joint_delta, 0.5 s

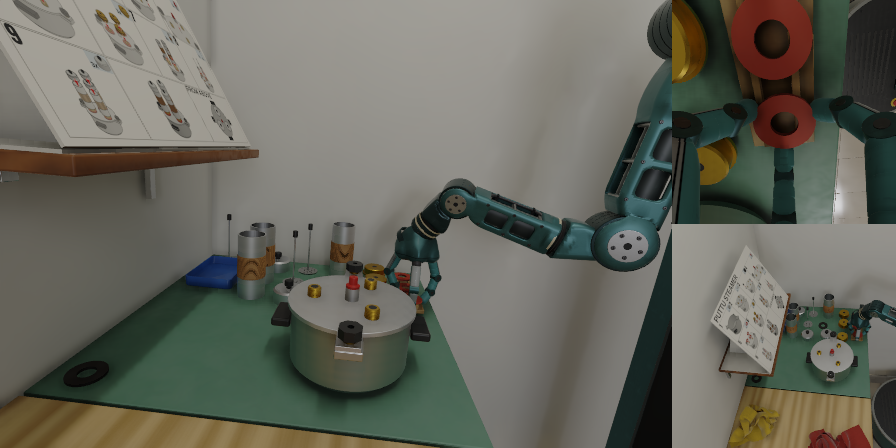R joints 18 0 106 -13 -69 -160, 416 -136 27, 0 0 -100, -79 62 0, 44, tips 0 -32 153, 29 17 153, -23 13 152. Torso joints 726. Base. Camera 576 568 341, 2 -97 -22, -100 -4 7

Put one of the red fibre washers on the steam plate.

R500503521502478494485t500507498i488493496m506497498 B500500500
